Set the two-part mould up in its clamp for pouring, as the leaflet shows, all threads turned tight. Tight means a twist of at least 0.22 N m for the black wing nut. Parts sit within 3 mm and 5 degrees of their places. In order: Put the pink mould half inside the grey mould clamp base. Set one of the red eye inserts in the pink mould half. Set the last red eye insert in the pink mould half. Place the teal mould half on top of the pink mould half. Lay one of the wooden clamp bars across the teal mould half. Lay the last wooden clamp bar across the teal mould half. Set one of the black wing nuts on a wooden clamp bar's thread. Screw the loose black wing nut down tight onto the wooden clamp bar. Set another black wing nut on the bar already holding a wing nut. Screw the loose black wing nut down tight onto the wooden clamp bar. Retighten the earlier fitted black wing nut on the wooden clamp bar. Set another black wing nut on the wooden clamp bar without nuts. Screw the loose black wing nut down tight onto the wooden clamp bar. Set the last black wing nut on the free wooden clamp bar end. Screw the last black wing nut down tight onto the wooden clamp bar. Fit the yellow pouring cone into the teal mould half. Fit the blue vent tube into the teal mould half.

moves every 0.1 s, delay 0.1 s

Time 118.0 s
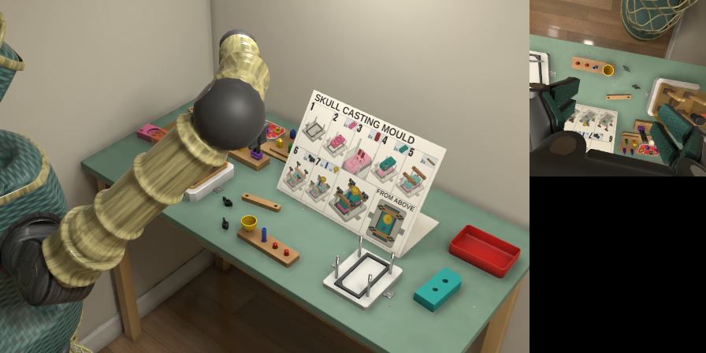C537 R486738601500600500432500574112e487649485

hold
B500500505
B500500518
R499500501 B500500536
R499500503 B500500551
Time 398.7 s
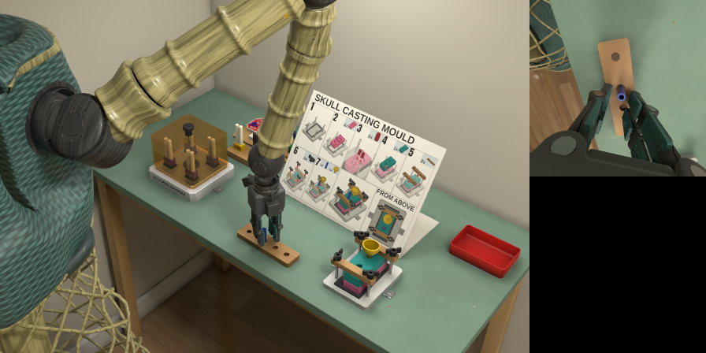C537 R501797578500600500593500538028e524622561

hold
R499500500
hold
hold
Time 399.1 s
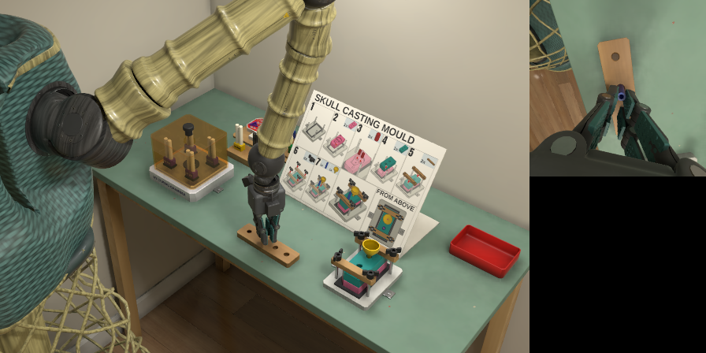C537 R501796578500600500593500537011e524622561

R500495500500500500496
R500489500
R501484497500503499500
R504481492500506499500
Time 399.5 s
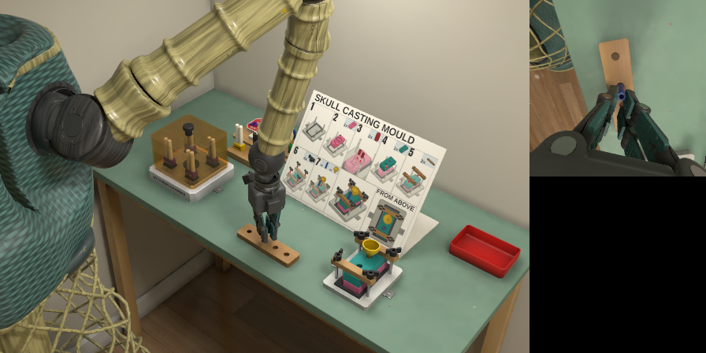C537 R502794578500600500593500537011e523619561

R508475483500509500500
R513470476500513500500
R519471470500518500500
R525474465499521500500
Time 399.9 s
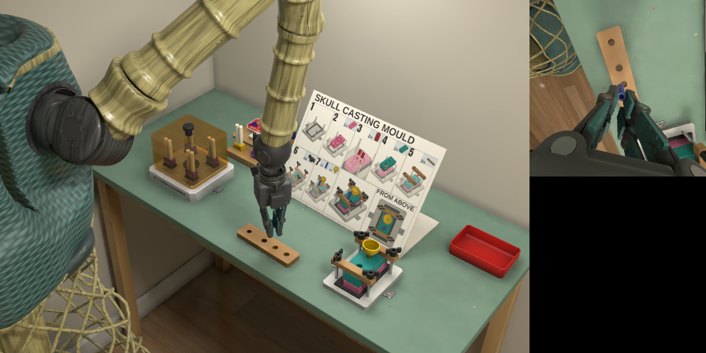C537 R506783569500600501598499521011e515607555

R531477463499523500500
R537479464499525500500
R542481467499526500500
R545483473499525500500
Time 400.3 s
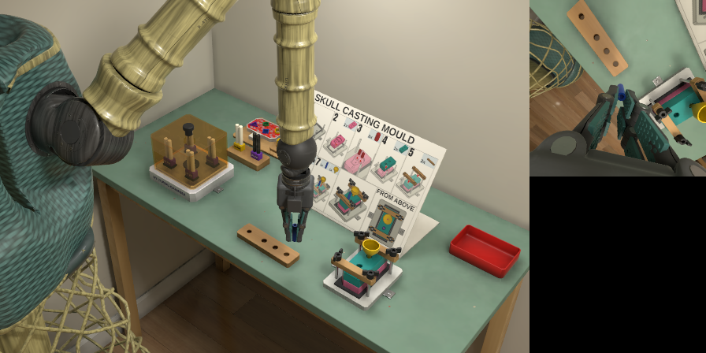C537 R520773554500600501599500486011e505596556

R542487481499522500500
R538492487499519499500
R536497490500517499500
R535502491500517500500
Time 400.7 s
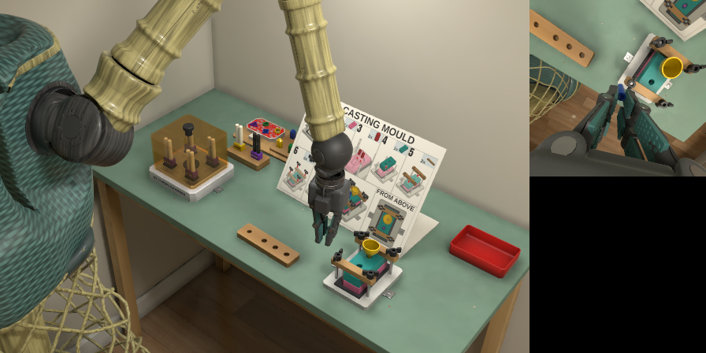C537 R538768546500600500590500455011e500599577

R532510494500516500500
R528518498500513499500
R521520499500509499500
R514516498
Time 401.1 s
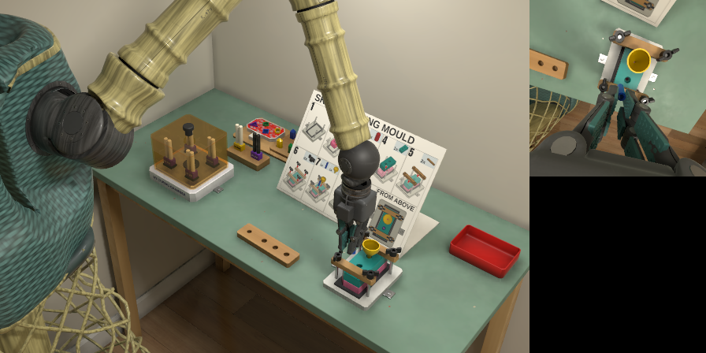C537 R551774544500600500578500437011e506610585

R508510499
R503505500
hold
R500500501500501500500
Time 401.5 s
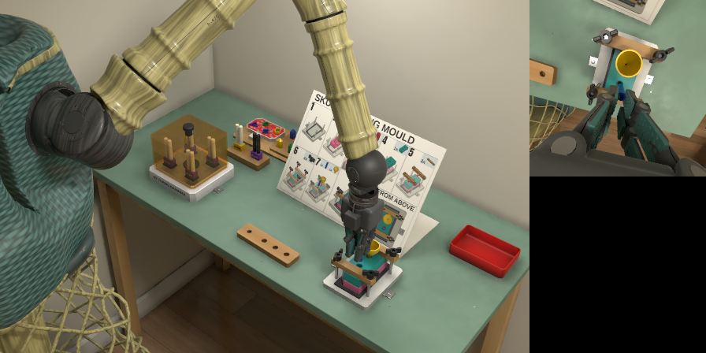C537 R554778543500600500577500436011e510615584

hold
hold
R499503500
R498506499
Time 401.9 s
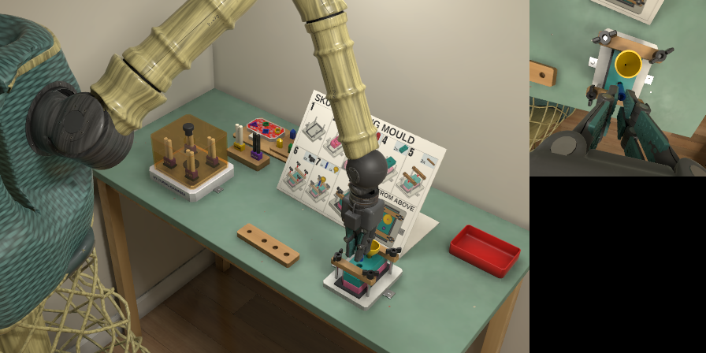C537 R554778543500600500576500435011e510615584

R498508499
R499508500
R499507500
R499506500
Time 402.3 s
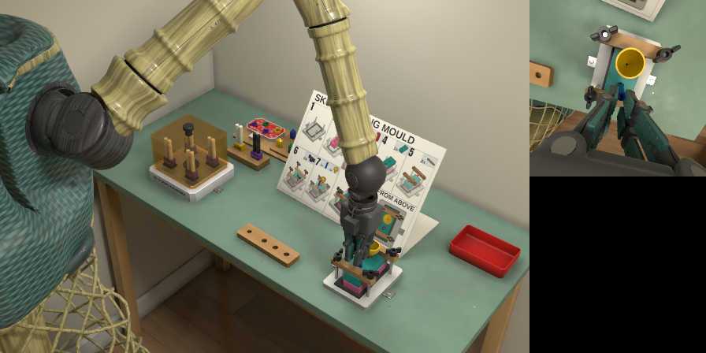C537 R554782543500600500576500435011e513617582

R499505500
R499505500
R499505500
R499504500
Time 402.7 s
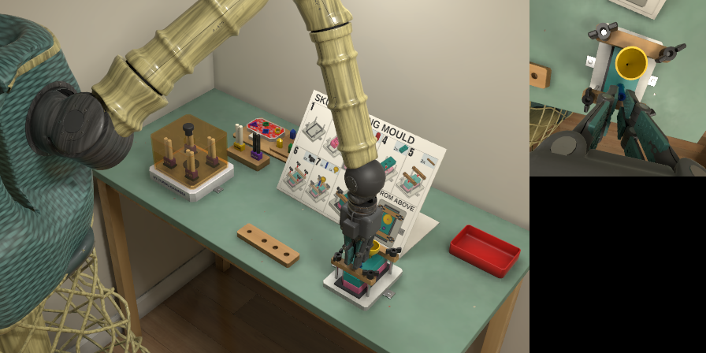C537 R554784543500600500576500435011e514618581

hold
hold
R499500500500500500510
R499500500500500500508
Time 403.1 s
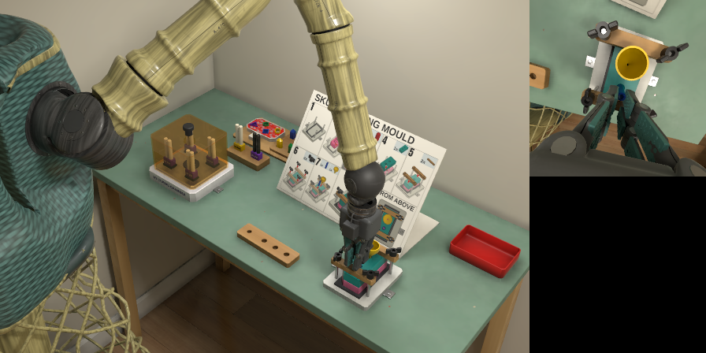C537 R554785543500600500576500435011e515619580

hold
hold
hold
hold
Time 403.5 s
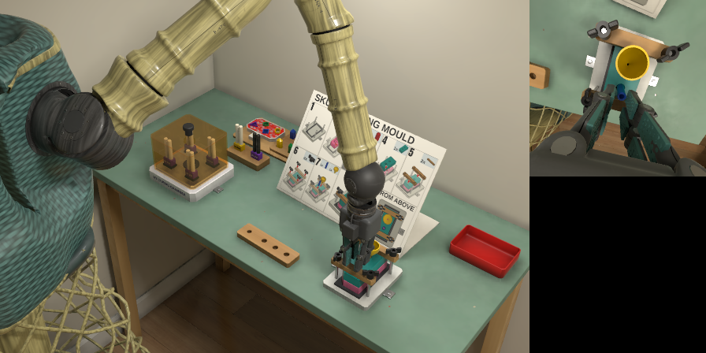C537 R554785543500600500576500435019e515619580

hold
R500496500
R500490500500500500540
R499483501500500500540
R498477501500500500540e484488514
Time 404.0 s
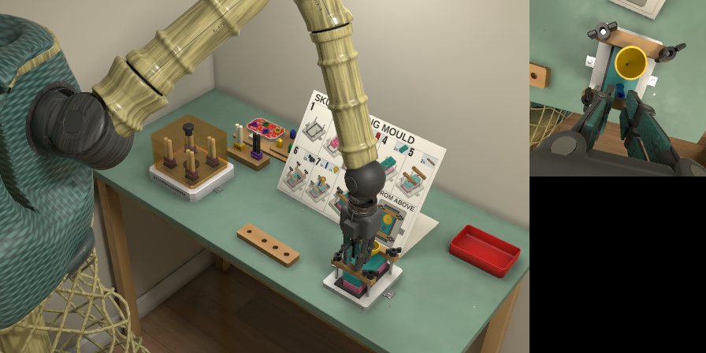C537 R554783543500600500576500435019e514618581

R499469500500500500529e479485517
R500464500
R500465500
R499469500
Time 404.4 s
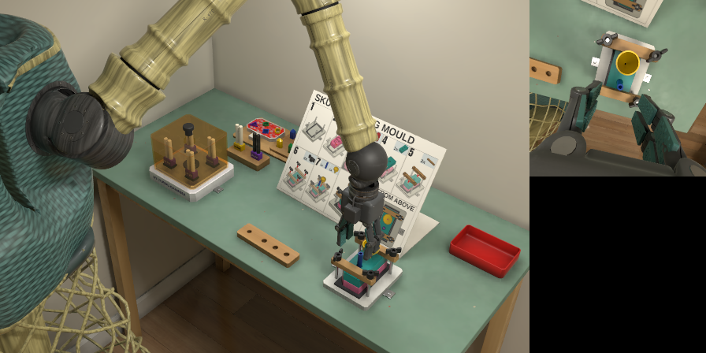C537 R554771543500600500576500435060e506611587

R499476500
R500483500
R500490500
R500494500
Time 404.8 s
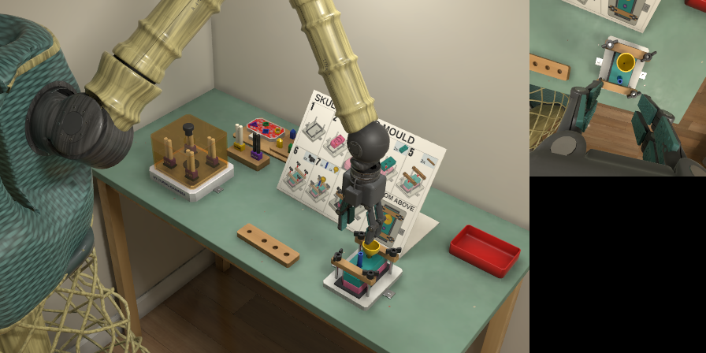C537 R554760543500600500576500435060e499606590

hold
hold
R499499500
hold
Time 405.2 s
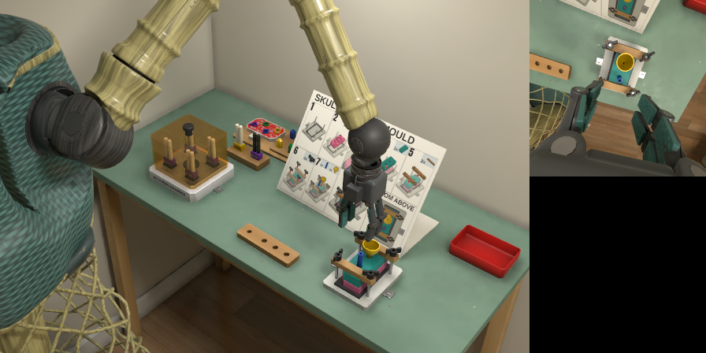C537 R554759543500600500576500435060e498606591

hold
hold
hold
hold
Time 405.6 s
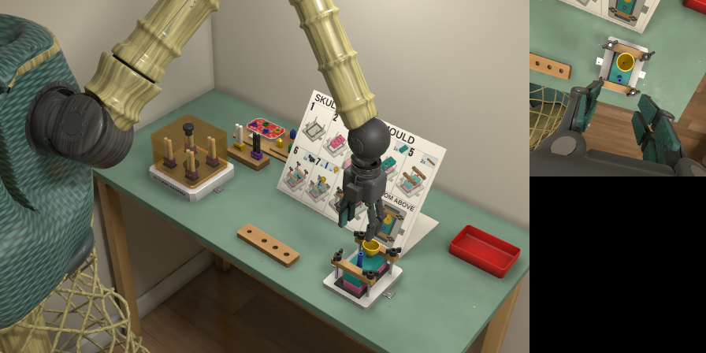C537 R554759543500600500576500435060e497605591

hold
hold
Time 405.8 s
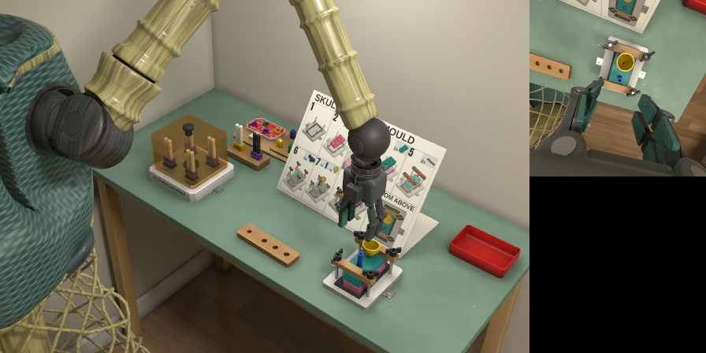C537 R554759543500600500576500435060e497605591

hold
hold
hold
hold
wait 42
done
